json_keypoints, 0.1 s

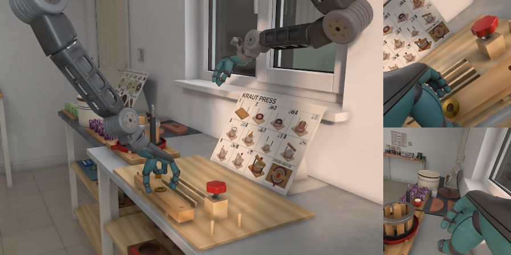R 399 -67 312, -3 45 -89, 87 45 20, 20, tips 15 29 124, 23 64 125, 6 64 126, -10 40 66. L -51 41 57, 1 1 -100, -63 78 0, 57, tips 15 -11 124, 24 -83 125, 6 -83 125, -10 -40 66. Base. Camera -1045 -234 466, 96 18 -22, 18 -98 0
{"right": {"points": [402.1, -121.2, 419.4, 381.5, -76.1, 308.3, 416.2, -58.3, 316.3], "thumb": [15.0, 29.3, 124.4], "index": [23.2, 63.8, 125.4], "middle": [6.1, 64.4, 125.5], "ring": [-9.9, 40.2, 65.9]}, "left": {"points": [-52.3, 39.9, 177.0, -75.7, 70.9, 57.1, -27.0, 10.8, 57.0], "thumb": [15.0, -10.7, 124.1], "index": [23.9, -82.9, 125.2], "middle": [5.9, -83.2, 125.4], "ring": [-10.1, -40.4, 65.8]}, "base": [0.0, 0.0, 0.000]}

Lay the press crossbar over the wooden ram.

{"right": {"points": [402.1, -121.2, 419.5, 381.5, -76.1, 308.4, 416.3, -58.3, 316.3], "thumb": [14.9, 29.0, 124.3], "index": [23.5, 63.2, 125.1], "middle": [6.1, 64.6, 125.6], "ring": [-9.9, 40.2, 66.0]}, "left": {"points": [-52.1, 39.8, 162.0, -72.5, 66.9, 42.1, -30.3, 14.8, 41.9], "thumb": [14.9, -16.4, 124.0], "index": [23.9, -77.9, 125.2], "middle": [5.9, -78.2, 125.4], "ring": [-10.1, -40.4, 65.9]}, "base": [-0.1, -0.1, 0.000]}
